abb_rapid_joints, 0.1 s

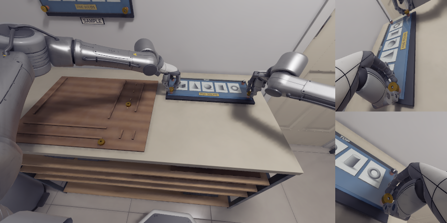R joints 59 69 -67 106 49 -61 66, 712 -338 48, 0 0 -100, 100 -8 0, 16, tips 16 34 134, 26 68 135, 6 65 134, -11 45 61. L joints 86 48 -91 98 82 -35 17, 704 52 47, -1 0 -100, -57 82 1, 17, tips 16 -34 134, 26 -68 135, 6 -67 135, -11 -45 61. Torso joints 595. Base. Camera 134 7 512, 66 7 -75, 11 -99 0
T_ROB_R: MoveAbsJ [59.2,68.5,-66.6,106.1,48.6,-61.4,65.8], vmax, fine, tool0;
T_ROB_R: g_MoveTo 16.5;
T_ROB_R: Set_thumb [15.8,33.9,134.0];
T_ROB_R: Set_index [25.7,68.4,135.1];
T_ROB_R: Set_middle [6.1,64.8,134.0];
T_ROB_R: Set_ring [-11.3,45.2,60.7];
T_ROB_L: MoveAbsJ [85.8,47.8,-91.4,97.7,82.2,-35.2,17.1], vmax, fine, tool0;
T_ROB_L: g_MoveTo 17.0;
T_ROB_L: Set_thumb [15.9,-34.2,133.9];
T_ROB_L: Set_index [25.9,-67.7,135.1];
T_ROB_L: Set_middle [6.4,-67.0,135.0];
T_ROB_L: Set_ring [-11.1,-45.0,61.1];
Set_torso [595.5];
Set_base [0.0,0.0,0.0];

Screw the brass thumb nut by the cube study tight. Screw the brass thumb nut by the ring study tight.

T_ROB_R: MoveAbsJ [60.8,64.1,-67.5,105.6,44.1,-76.3,85.5], vmax, fine, tool0;
T_ROB_R: g_MoveTo 1.2;
T_ROB_R: Set_thumb [17.0,48.6,129.6];
T_ROB_R: Set_index [24.2,61.5,133.2];
T_ROB_R: Set_middle [6.0,62.7,133.0];
T_ROB_R: Set_ring [-10.6,46.6,60.5];
T_ROB_L: MoveAbsJ [81.0,44.7,-79.0,87.9,104.0,-46.6,-22.4], vmax, fine, tool0;
T_ROB_L: g_MoveTo 2.0;
T_ROB_L: Set_thumb [16.7,-48.0,129.1];
T_ROB_L: Set_index [24.4,-59.3,132.5];
T_ROB_L: Set_middle [6.3,-59.5,132.0];
T_ROB_L: Set_ring [-11.1,-46.8,60.5];
Set_base [-0.1,0.1,0.0];
